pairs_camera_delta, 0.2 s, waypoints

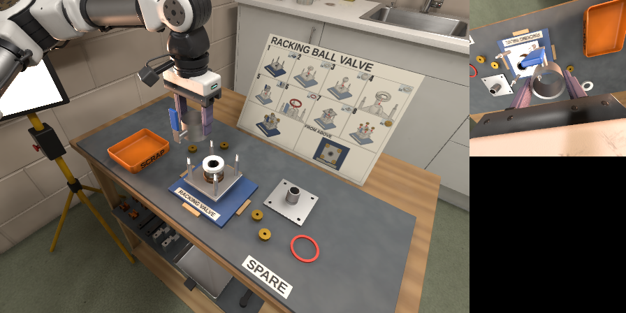R -88 -74 547, -5 73 68, -81 -43 40, 59. Camera 504, 5 -73 -69

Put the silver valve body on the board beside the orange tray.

position x=-36 y=-27 z=+34 rotation rx=-0.1 ry=-0.9 rz=-0.5 grip=-10
